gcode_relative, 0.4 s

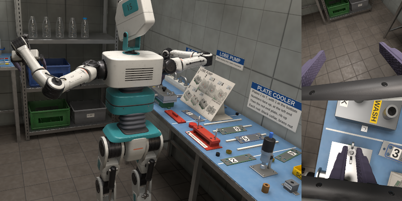R 412 -391 137, 27 2 -96, 7 -100 0, 20. L 250 523 334, 70 -27 -66, -27 -96 10, 128. Base. Camera -1520 669 833, 83 -43 -36, -43 -90 9

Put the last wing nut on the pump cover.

T1 G91 G1 X0.2 Y-0.5 Z-6.0 A0.0 B0.0 C-0.3 S1.3
